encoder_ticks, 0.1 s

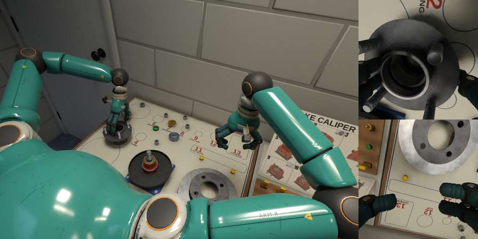R joints 117 96 -62 116 115 -104 -57, 418 -309 215, -1 0 -100, -32 95 0, 47, tips 0 -33 129, 12 31 130, -12 31 130. L joints 127 72 -98 111 -64 81 63, 430 190 66, -25 -1 -97, 97 5 -25, 86, tips 0 53 145, 12 -51 147, -12 -50 147. Torso joints 372. Base. Camera -46 -302 710, 68 29 -67, 43 -90 5
3381,3142,1342,3364,3351,862,1399,47,0,-33,129,12,31,130,-12,31,130,3488,2870,936,3313,1315,2972,2762,86,0,53,145,12,-51,147,-12,-50,147,372,0,0,2048

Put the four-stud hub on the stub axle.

3365,3174,1343,3352,3346,862,1380,47,0,-33,129,12,31,130,-12,30,130,3535,2859,971,3306,1366,3025,2789,71,0,1,132,12,-9,139,-12,-9,139,373,0,0,2048
